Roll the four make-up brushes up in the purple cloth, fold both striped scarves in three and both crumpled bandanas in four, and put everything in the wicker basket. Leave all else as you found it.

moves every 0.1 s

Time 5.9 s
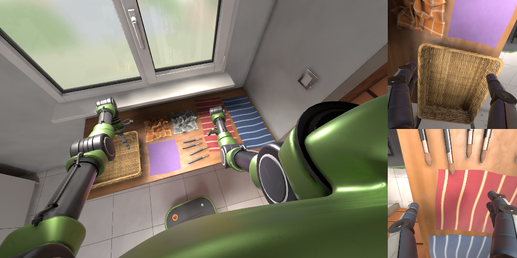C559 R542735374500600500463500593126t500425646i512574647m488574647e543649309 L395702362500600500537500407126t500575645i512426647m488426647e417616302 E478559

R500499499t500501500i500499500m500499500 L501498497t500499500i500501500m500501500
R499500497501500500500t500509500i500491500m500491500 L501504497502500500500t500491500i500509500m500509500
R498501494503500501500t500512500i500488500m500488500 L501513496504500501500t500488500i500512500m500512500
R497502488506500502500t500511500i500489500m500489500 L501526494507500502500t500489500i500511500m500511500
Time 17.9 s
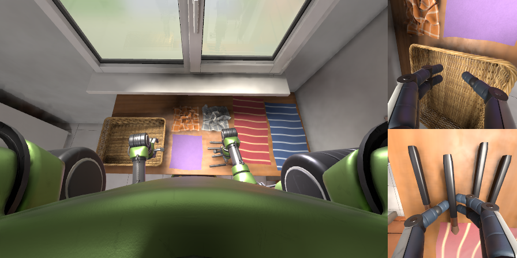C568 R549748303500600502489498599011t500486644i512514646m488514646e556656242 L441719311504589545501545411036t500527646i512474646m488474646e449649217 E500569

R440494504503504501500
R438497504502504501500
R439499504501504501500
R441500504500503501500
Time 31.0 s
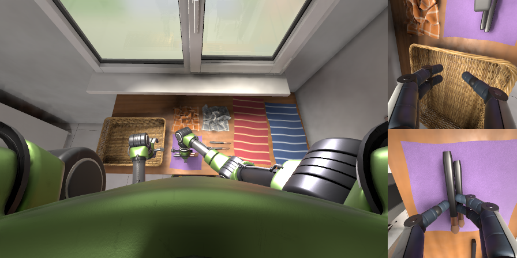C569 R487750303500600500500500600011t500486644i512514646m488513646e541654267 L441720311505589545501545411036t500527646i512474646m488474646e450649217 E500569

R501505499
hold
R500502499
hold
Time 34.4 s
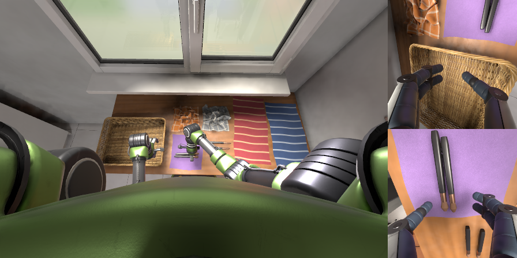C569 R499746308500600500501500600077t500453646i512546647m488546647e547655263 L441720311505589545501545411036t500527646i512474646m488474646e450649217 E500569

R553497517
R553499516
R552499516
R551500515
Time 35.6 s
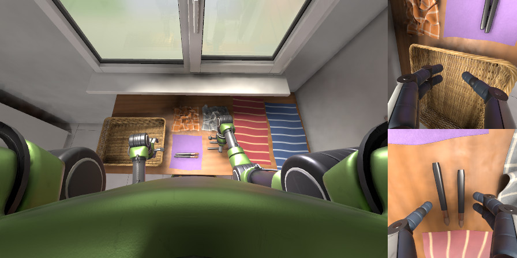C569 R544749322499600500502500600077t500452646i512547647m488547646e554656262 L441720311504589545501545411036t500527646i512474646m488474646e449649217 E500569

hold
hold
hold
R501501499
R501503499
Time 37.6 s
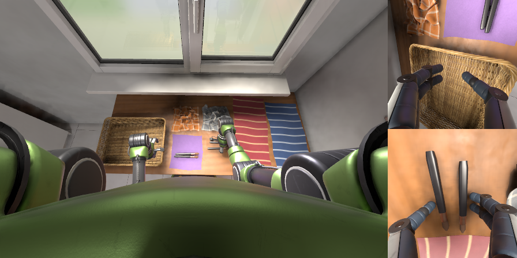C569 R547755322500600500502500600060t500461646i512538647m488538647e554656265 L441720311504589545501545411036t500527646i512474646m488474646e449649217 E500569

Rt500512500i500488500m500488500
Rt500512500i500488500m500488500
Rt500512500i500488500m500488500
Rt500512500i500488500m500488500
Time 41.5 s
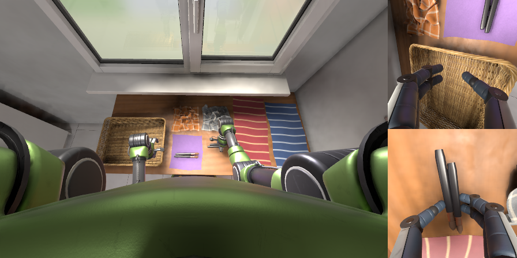C569 R547755322500600500502500600025t500479645i512521646m488522646e554656265 L441720311504589545501545411036t500527646i512474646m488474646e449649217 E500569

hold
Rt500509497
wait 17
Rt500508498
hold
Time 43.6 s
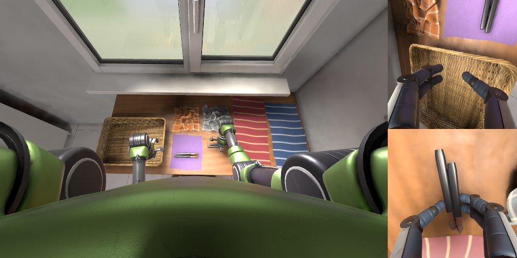C569 R547755322500600500502500600025t500479645i512521646m488522646e554656265 L441720311504589545501545411036t500527646i512474646m488474646e449649217 E500569

hold
hold
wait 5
R500492499
R499485498
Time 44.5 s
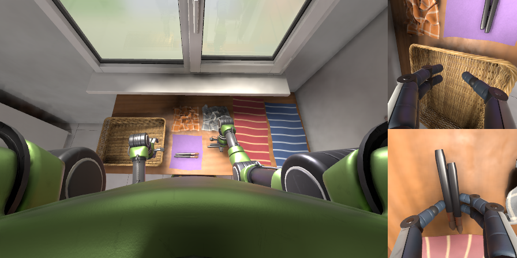C569 R547754322500600500502500600025t500479646i512521646m488522646e554656265 L441720311504589545501545411036t500527646i512474646m488474646e449649217 E500569

R496479497501501500500
R490479495
R478482491501501500500
R465487488502501500500
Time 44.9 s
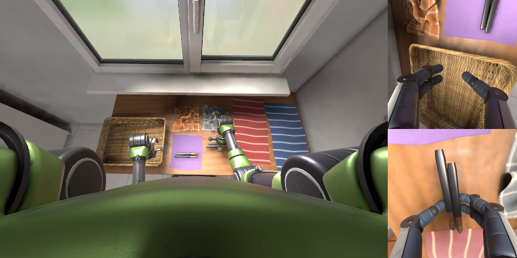C569 R542747320500600501503499600025t500479646i512521646m488522646e554656260 L441719311504589545501545411036t500527646i512474646m488474646e449649217 E500569

R455491485
R451494483502500501500
R451496483502500501500
R453499483
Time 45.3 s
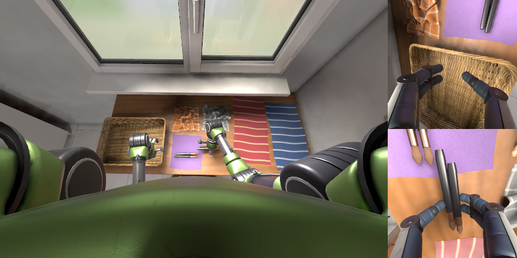C569 R526746315501600504503496600025t500479646i512521646m488522646e554656256 L441720311504589545501545411036t500527646i512474646m488474646e449649217 E500569

R454500484500501501500
R455500484
R455500484
R456500484
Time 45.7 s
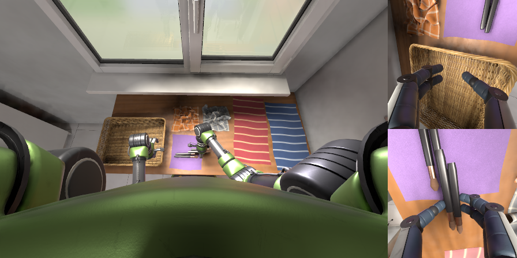C569 R512746310501600504504496600025t500479646i512521646m488522646e553656257 L441720311504589545501545411036t500527646i512474646m488474646e449649217 E500569

R455500486
R456500487
R458502489499501501500
R461504491498501501500
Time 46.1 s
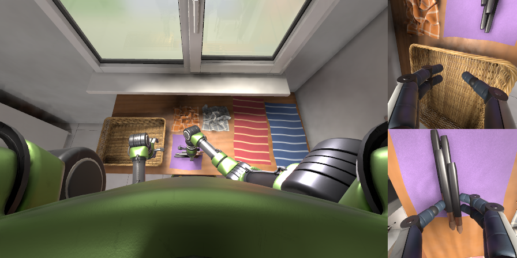C568 R496746305501600503504497600025t500479646i512521646m488522646e549656261 L441720311504589545501545411036t500527646i512474646m488474646e450649217 E500569

R468506494497500501500
R476506497497500501500
R486504498
hold
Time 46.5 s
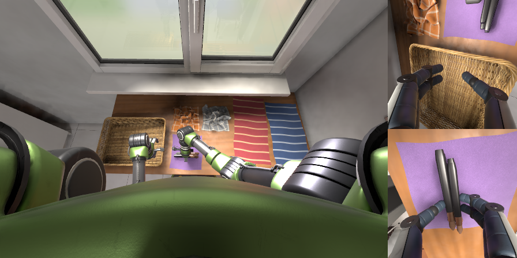C569 R488748304500600500505500600025t500479646i512521646m488522646e543655266 L441720311504589545501545411036t500527646i512474646m488474646e450649217 E500569

hold
hold
R501501499
R501502499
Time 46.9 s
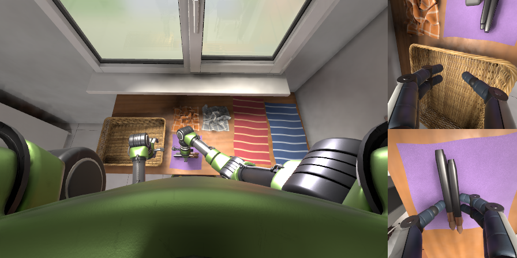C569 R488749304500600500505500600025t500479646i512521646m488522646e542655266 L441720311504589545501545411036t500527646i512474646m488474646e450649217 E500569

R500503499
R500504500
R500504499
R501504499
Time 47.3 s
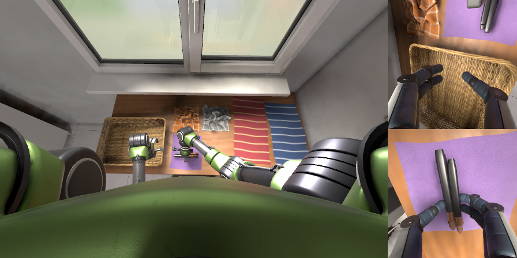C569 R488750304500600500505500600025t500479646i512521646m488522646e542654267 L441720311504589545501545411036t500527646i512474646m488474646e450649217 E500569

R500503499
R500503500
hold
hold
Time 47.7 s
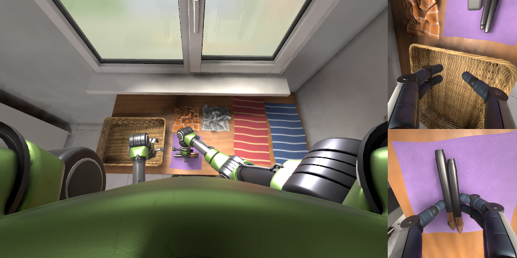C569 R488751304500600500505500600025t500479646i512521646m488522646e541654267 L441720311504589545501545411036t500527646i512474646m488474646e450649217 E500569

hold
Rt500506498i500495498m500494498
Rt500502500i500498500m500498500
Rt500499500i500501500m500501500
Rt500498500i500502500m500502500
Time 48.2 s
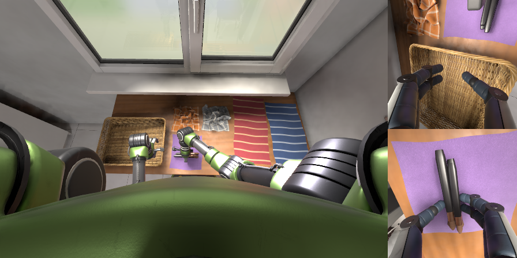C569 R488751304500600500505500600028t500477646i512522647m488523647e541654267 L441720311504589545501545411036t500527646i512474646m488474646e450649217 E500569

Rt500497500i500503500m500504500
Rt500496500i500504500m500504500
Rt500495500i500505500m500504500
hold
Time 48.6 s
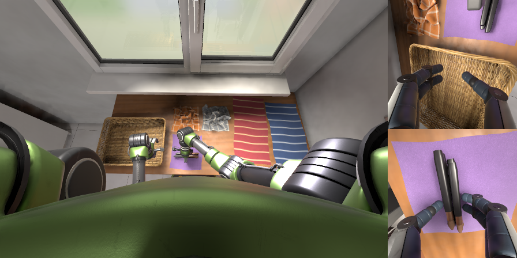C569 R488751304500600500505500600036t500473646i512526647m488526647e541654267 L441720311504589545501545411036t500527646i512474646m488474646e450649217 E500569

hold
hold
hold
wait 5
R501492499501500500500t500502500i500499500m500499500 L501501497499500500500t500497499i500501500m500501500
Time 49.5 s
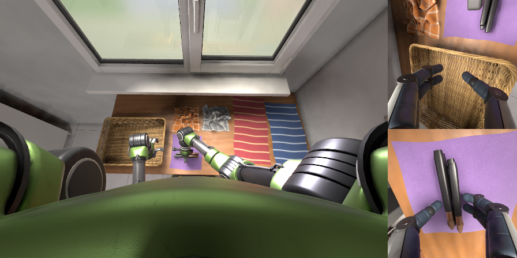C569 R488751304500600500505500600039t500471646i512528647m488528647e541654267 L441720311504589545501545411036t500527646i512474646m488474646e450649217 E500569

R502485498502500500500t500506498i500496499m500496499 L502502494497500501500t500492498i500505499m500505499
R504481497503500500500t500502500i500499500m500499500 L505505488495500501500t500497499i500502500m500502500
R507483495503499500500t500504499i500497499m500497499 L509506483494499501500t500493498i500506499m500506499
R516488490503498500500t500500501i500498500m500498500 L516508477493499502500t500503501i500499501m500499501
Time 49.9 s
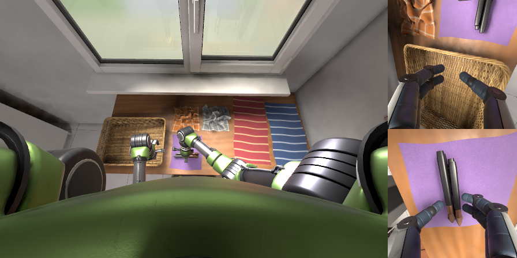C569 R489746304500600503504497600034t500475645i512526646m488526646e545655263 L442721308504591541501541409027t500522644i512478646m488478646e448649216 E500569

R525493483503498500500t500502500 L522509473492500502500
R532496477503498500500t500499501 L527510471492500502500
R534498473502498500500t500499500 L530512471492500502500
R531500472 L529515472490500502500
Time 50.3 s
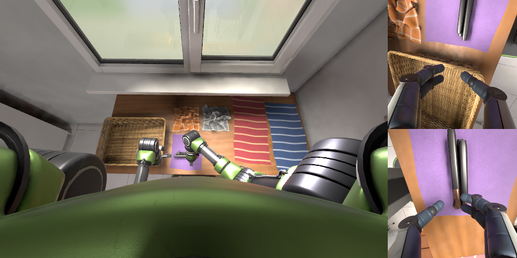C568 R498744297500600506502494600032t500475646i512524646m488524646e555656254 L451725299501595532500532405031t500525645i512477647m488477647e440648214 E500569

R526503472498499499500 L527519473488501501500
R521506473496500499500 L524524476487501500500
R518508475495500500500 L522529479487500499500
R513509480496500500500 L517533484487500499500
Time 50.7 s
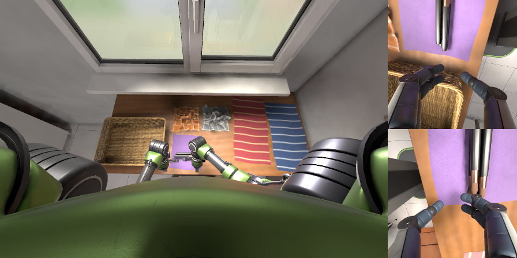C568 R506745288500600503501497600032t500475645i512524646m488524646e561656247 L459733290500598519499519402031t500525645i512477647m488477647e433649219 E500569

R508510486497500500500 L511534489488500499500
R503511492 L507535494489500500500
R501511496 L504534497490500500500
R500509499 L502530498492500500500
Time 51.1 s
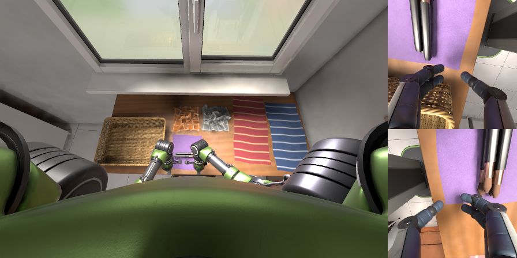C568 R508749284500600500501500600032t500475645i512524646m488524646e562656246 L462745287500600505499505400031t500525645i512477647m488477647e435652228 E500569

R500507500 L500523499494500499500
L500513499
R500502499
hold
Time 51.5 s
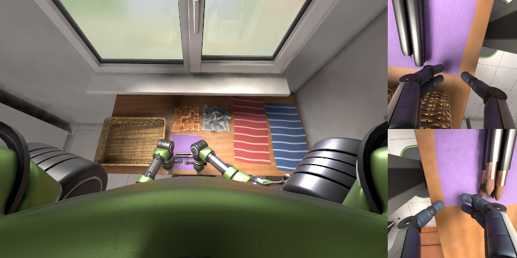C569 R508751284500600500501500600032t500475645i512524646m488524646e561656247 L462751286500600500499500400031t500525645i512477647m488477647e438654232 E500569

L500500499
hold
hold
R501501499t500502499 L501501500t500498500i500502500m500502500
R501503499t500505499i500497500m500497500 L501503500t500494499i500505499m500505499
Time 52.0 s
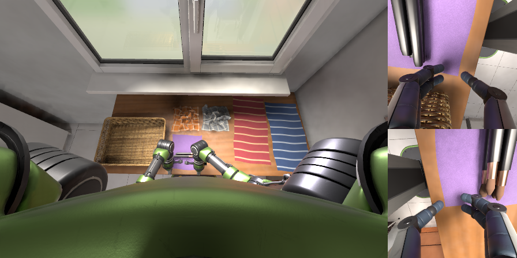C568 R508751284500600500501500600032t500475645i512524646m488524646e561656247 L462751286501600500499500400031t500525645i512477647m488477647e438654232 E500569

R502505499t500501500i500500501m500500501 L502504500t500498499i500502499m500502499
R502506499t500503500i500498500m500497500 L502506500t500501500i500499500m500499500
R502506499t500500501i500499500m500499500 L502506500t500502501i500498501m500498501
R502506499t500499501i500499500 L502507501
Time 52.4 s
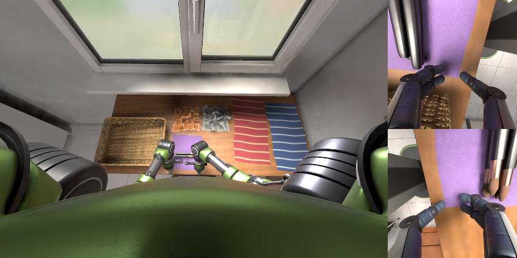C568 R508753284500600500501500600027t500478645i512522646m488522647e561656247 L463753286500600500499500400028t500523645i512478647m488478647e438654234 E500569

R502506499 L502505501
R501505499t500499500 L501504500
hold
hold
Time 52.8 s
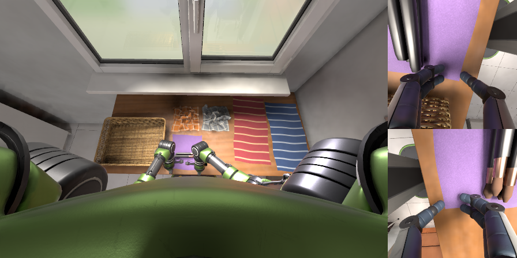C569 R509755284500600500501500600028t500477646i512522647m488522647e560656247 L463754287501600500499500400029t500523646i512477647m488477647e438654235 E500569

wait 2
R500501499 L501501499
L501502499
R500502499 L500503500
R500503500 L500503500
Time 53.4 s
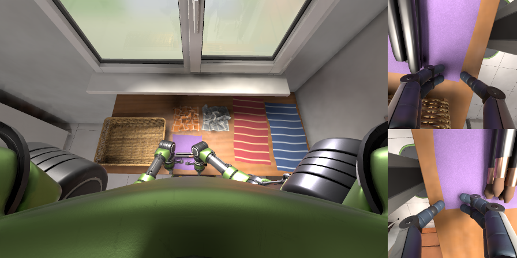C568 R509755284500600500501500600028t500477646i512522647m488522647e560656248 L463755287501600500499500400029t500523646i512477647m488477647e438654235 E500569

R500503500
R501503500 L500503499
Rm500501500
hold
Li500500499
Rm500501501
Rt500501500
hold
Rt500505500i500496500m500496500 Lt500495500i500503501m500505500
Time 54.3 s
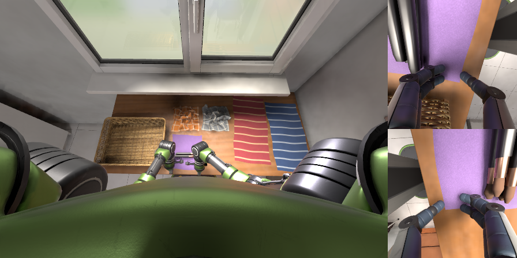C568 R509756284500600500501500600028t500477645i512522646m488522646e560656248 L463755287500600501499501400028t500523646i512478646m488478647e438654236 E500569

L500502499
R500502499t500505500i500495500m500496500 Lt500495500i500504501
Rt500505500i500495500m500496500 Lt500495500i500505500m500505500
Rt500505500m500496500 Lt500495500i500505500m500505500
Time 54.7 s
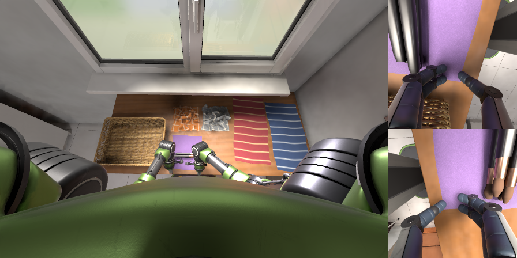C568 R509755284500600500501500600020t500480646i512517646m488517646e560656248 L463755287501600500499500400019t500518646i512482647m488483646e438654236 E500569

Rt500505500i500495500m500496500 Lt500495500i500505500
Rt500505500i500495500m500496500 Lt500495500i500505500m500504500
Rt500505500i500495500m500496500 Lt500494500i500505500m500505500
R501502501t500505500i500495500m500496500 Lt500494500i500505500
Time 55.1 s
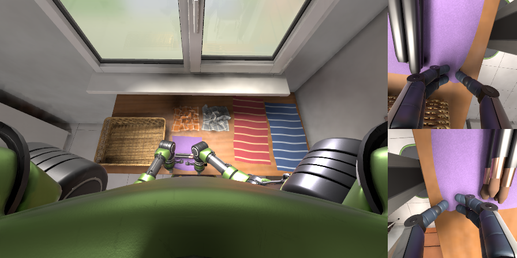C568 R508755284500600500501500600012t500484646i512513647m488513646e560656248 L463755287501600500499500400011t500514646i512487647m488487647e438654236 E500569

Rt500505500i500495500m500496500 L500501500t500494500i500505500m500505500
Rt500506500i500495500m500496500 Lt500494500i500505500m500505500
Rt500506500i500494500m500496501 L500502500t500498500i500505500m500506500
Rt500506500i500495500m500496501 Li500506500m500506500
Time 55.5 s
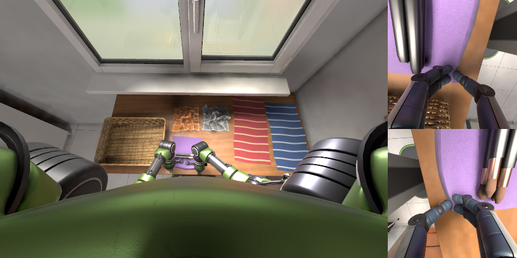C568 R509755284500600500501500600002t500490646i512508647m488509646e560656248 L463755287501600500499500400001t500509646i512492647m488491647e438654236 E500569

Rt500506500i500495500m500495500 Lt500500499i500507499m500507499
Rt500506500i500494500m500495500 Li500507499m500507499
R501502499t500506499m500494499 Lt500494498i500505498m500505498
Rt500510495i500492496m500492496 L499502499t500485494i500510495m500510495
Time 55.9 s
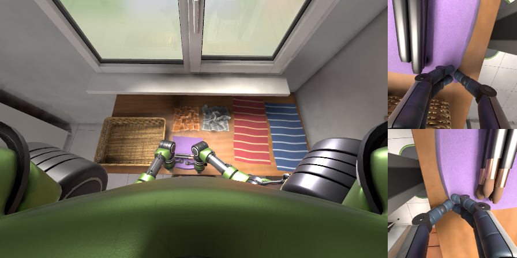C568 R508755284500600500501500600000t500493647i512505648m488505648e560656248 L464755287501600500499500400000t500511646i512496648m488494648e438654236 E500569

Rt500519490i500485492m500485493 Lt500478489i500515491m500515492
R501502499t500525485i500480489m500481490 Lt500477488i500517490m500517491
Rt500524486
Lt500479489
R500502499
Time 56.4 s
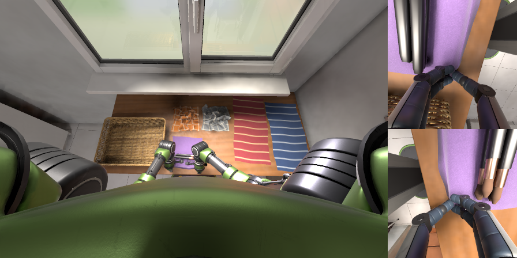C568 R508755284500600500501500600000t500494646i512505647m488504647e560656248 L463755287501600500499500400000t500508645i512495647m488495647e438654235 E500569

hold
hold
R501503499
hold
R501502499 L499503499
hold
L499502499
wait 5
R501501499 L499500499
R501498500 L499498500500500501500
R501495500 L499495502
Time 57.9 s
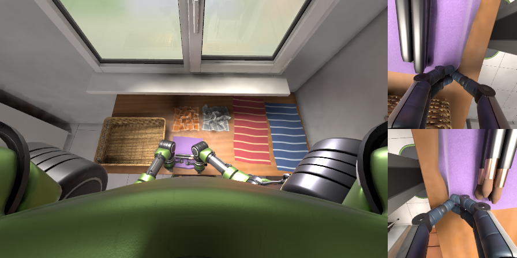C568 R509755284500600500501500600000t500494646i512505647m488504647e560656248 L463755287500600500499500400000t500508645i512495647m488495647e438654235 E500569

R501491500499499500500 L499492504499500501500
R501489501499500500500 L499490506
R501488503 L500489508500501501500
R501489506500501500500 L500489509
